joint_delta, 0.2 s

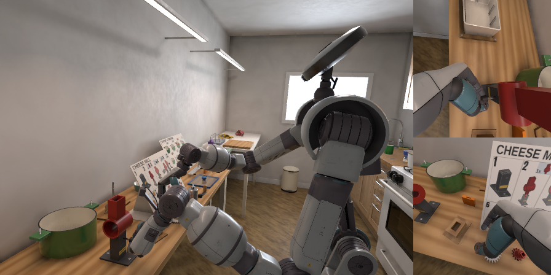R joints 59 28 -56 103 45 -80 72, 668 45 956, -25 41 -88, 95 -6 -30, 24, tips 21 27 153, 22 89 155, 8 54 93. L joints 21 12 11 115 15 -93 112, 669 336 934, 66 -54 -53, -2 -71 70, 5, tips 22 -39 153, 24 -73 155, 9 -56 79. Torso joints 544. Base. Camera 217 1044 1453, 27 -95 -17, -96 -28 4

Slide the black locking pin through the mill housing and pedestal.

R500500500500500500500499t500501500i500500500m500500500 L521499494475495504498495t502486496i502513496m500501500 B500500500
